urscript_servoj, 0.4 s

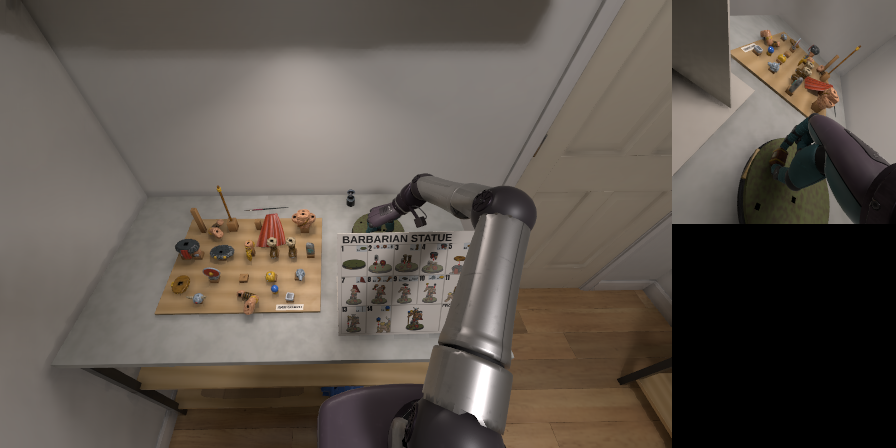R joints 26 74 30 57 8 63 -109, 639 -4 57, -1 2 -100, -2 100 2, 13, tips 15 27 124, 15 66 125, 7 45 63, -10 43 56, -22 42 51. Torso joints 785. Base. Camera 22 150 828, 66 -2 -75, -3 -100 0
servoj([0.4462, 1.2975, 0.5298, 0.9918, 0.1455, 1.0938, -1.9060])
rq_move(220)
set_thumb([0.015, 0.027, 0.124])
set_index([0.015, 0.066, 0.125])
set_middle([0.007, 0.045, 0.063])
set_ring([-0.010, 0.043, 0.056])
set_little([-0.022, 0.042, 0.051])
set_torso([0.785])
set_base([0.000, 0.000, 0.0000])

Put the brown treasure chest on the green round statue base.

servoj([0.4453, 1.3073, 0.5294, 0.9868, 0.1443, 1.0920, -1.9109])
rq_move(255)
set_thumb([0.017, 0.047, 0.118])
set_index([0.018, 0.047, 0.119])
set_ring([-0.010, 0.042, 0.056])
set_base([0.000, 0.000, 0.0001])
